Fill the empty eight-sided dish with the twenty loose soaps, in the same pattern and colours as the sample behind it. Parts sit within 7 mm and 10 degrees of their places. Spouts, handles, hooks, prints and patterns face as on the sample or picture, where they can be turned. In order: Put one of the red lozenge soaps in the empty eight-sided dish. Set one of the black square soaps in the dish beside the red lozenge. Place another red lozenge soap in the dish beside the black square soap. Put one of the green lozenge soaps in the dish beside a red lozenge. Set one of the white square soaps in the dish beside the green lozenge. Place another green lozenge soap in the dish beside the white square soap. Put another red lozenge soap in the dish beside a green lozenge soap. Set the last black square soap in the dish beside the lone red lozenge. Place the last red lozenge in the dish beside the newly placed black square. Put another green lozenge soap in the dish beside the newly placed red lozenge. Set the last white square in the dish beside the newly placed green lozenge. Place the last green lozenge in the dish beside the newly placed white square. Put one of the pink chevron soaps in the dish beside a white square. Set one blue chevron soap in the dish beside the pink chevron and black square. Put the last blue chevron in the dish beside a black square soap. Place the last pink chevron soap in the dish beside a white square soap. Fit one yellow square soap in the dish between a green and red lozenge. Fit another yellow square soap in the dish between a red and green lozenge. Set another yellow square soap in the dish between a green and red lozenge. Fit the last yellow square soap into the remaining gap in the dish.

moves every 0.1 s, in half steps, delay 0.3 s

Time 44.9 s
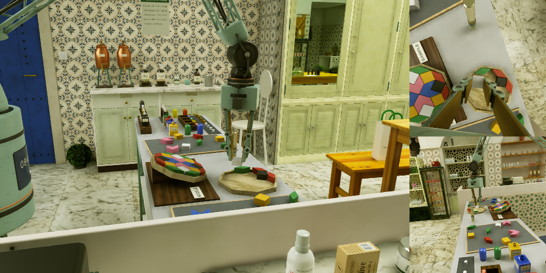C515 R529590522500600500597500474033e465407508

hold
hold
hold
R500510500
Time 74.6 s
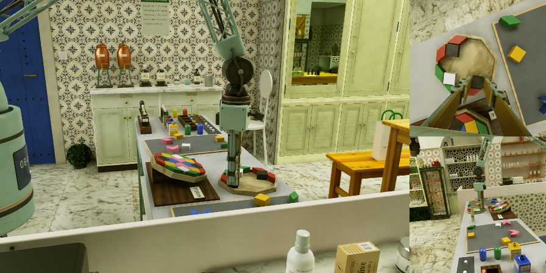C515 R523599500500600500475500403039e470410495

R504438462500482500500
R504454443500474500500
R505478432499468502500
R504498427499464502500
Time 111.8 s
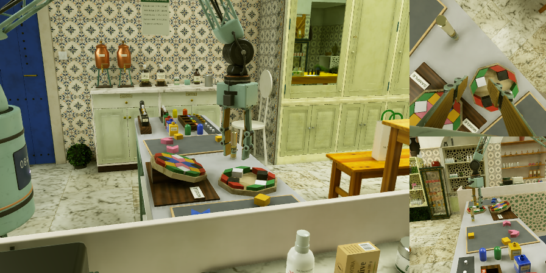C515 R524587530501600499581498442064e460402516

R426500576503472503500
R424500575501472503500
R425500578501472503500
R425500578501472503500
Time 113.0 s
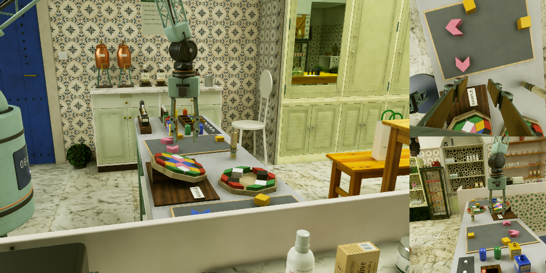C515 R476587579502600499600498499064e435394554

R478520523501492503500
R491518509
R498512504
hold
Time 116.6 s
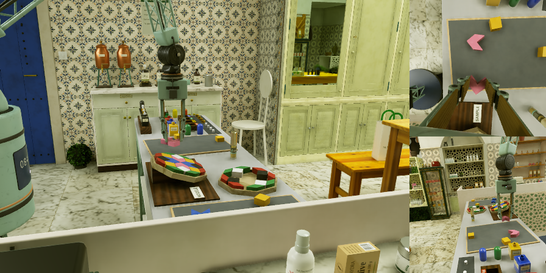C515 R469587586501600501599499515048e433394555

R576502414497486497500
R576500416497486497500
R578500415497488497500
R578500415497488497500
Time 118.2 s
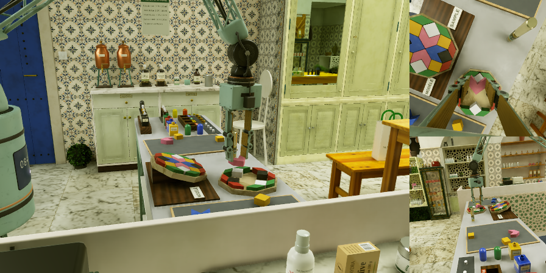C515 R530588519499600501587500550048e466407505

hold
R499502502
R499500502500498500500
hold
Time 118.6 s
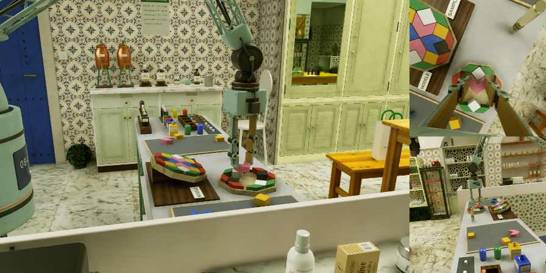C515 R532591517500600500586500550048e467409505

hold
hold
R498510499
R497518501
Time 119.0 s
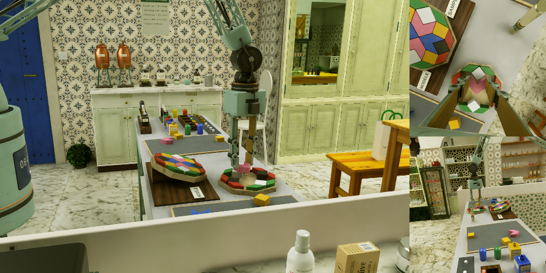C515 R532592517500600500586500551048e468409505

R498524505
R497524507
R498522505
R497520503
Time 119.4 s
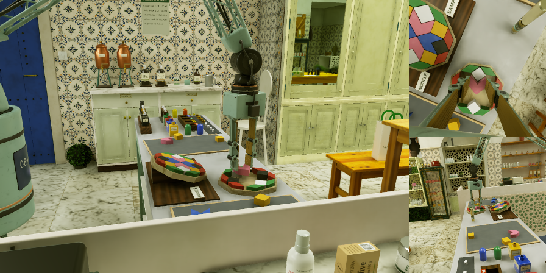C515 R532595517500600500586500551048e469411506

R497512501
R499508502
R500504500
R500504500500500500510
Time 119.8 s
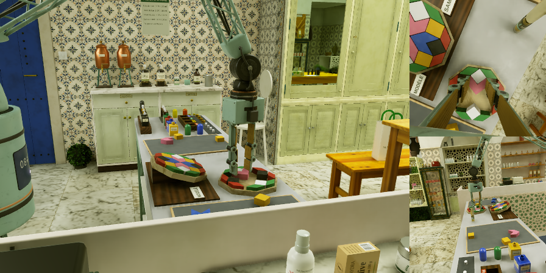C515 R531599518500600500586500551048e470414507

R500504500500500500505
hold
hold
hold
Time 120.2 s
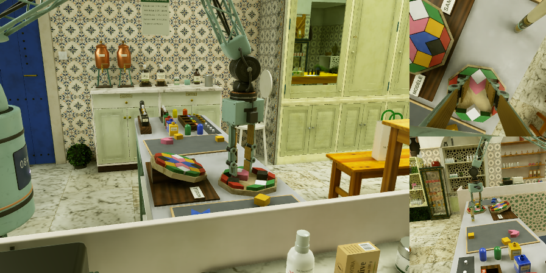C515 R531599518500600500586500551054e471414507

hold
R500482500
R497464497500502500500
R490446478500504500500
R480442456500508500510
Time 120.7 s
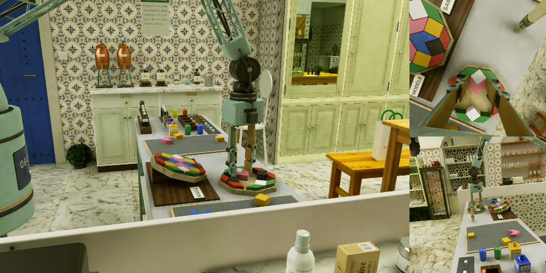C515 R531599518500600500586500551054e470413507

R469454433502512501500
R459476420501516503500
R457494410499516502500
R457500410499516502500
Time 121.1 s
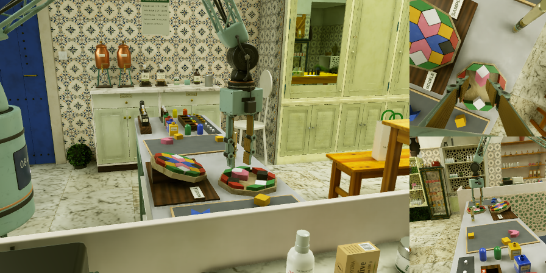C515 R527587510501600500589499546060e464403500

R457498410499516502500
R458500408498518504500
R457500410497518503500
R457502410497516503500
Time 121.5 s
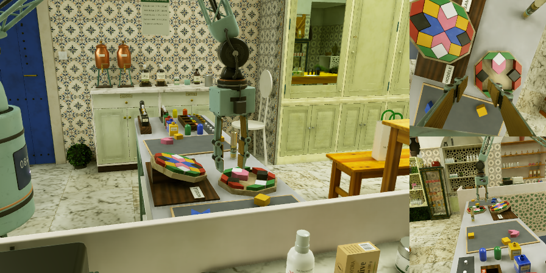C515 R518587491501600501594499535064e461398487

R457500410497516501500
R458500408497516501500
R457500410499518502500
R458502413498516504500
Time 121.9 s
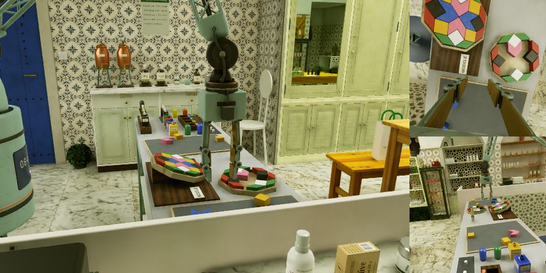C515 R509587472501600501597499523064e459395474

R462506419497514503500
R467512432497512503500
R478518453497510501500
R486520472497506501500
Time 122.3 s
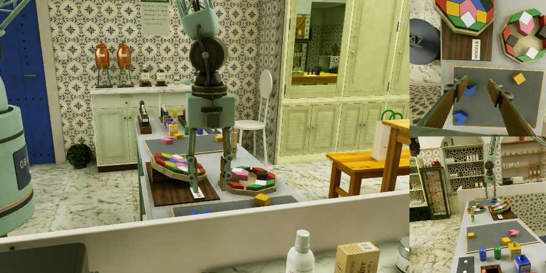C515 R500587453501600501599499511064e456393460

R494516489
R498512495
hold
hold
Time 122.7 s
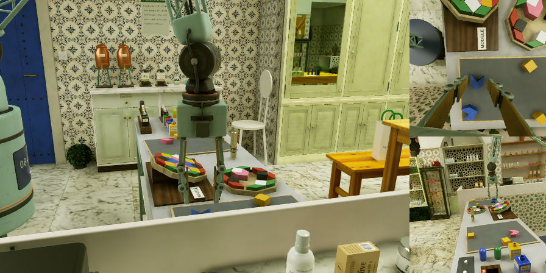C515 R497591446501600501600499506064e457395454

hold
hold
R500516500
R500532500
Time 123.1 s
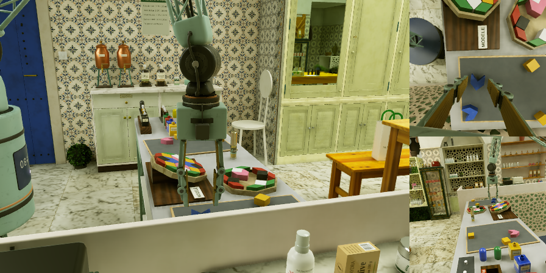C515 R497591446500600500600500507064e457396454

R502538501
R499530502
R500518500
R500508500
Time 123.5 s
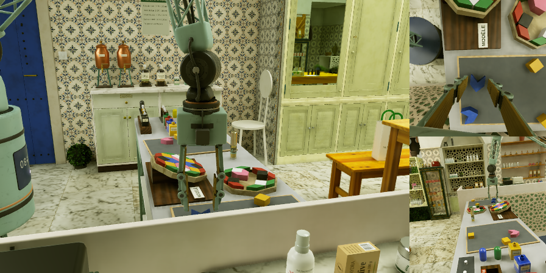C515 R497597446500600500600500507064e460400454

hold
hold
R500500500500500500460
R500500500500500500460
R500500500500500500460
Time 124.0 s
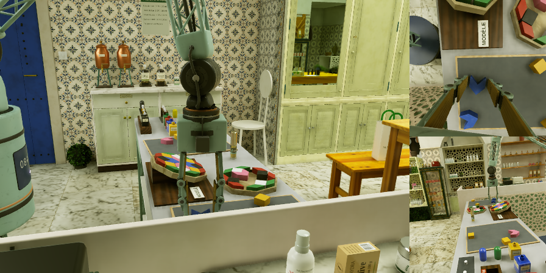C515 R497599446500600500600500507064e462402454

hold
R500500500500500500460
R500500500500500500490
R500500500500500500490
R500500500500500500490
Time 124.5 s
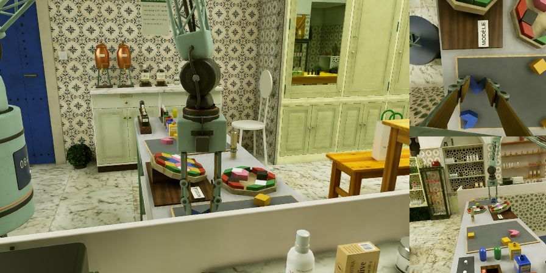C515 R497599446500600500600500507049e462402454

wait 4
R500484500
R501464503500502500500
R510442516500508500500
R524438530500514500500
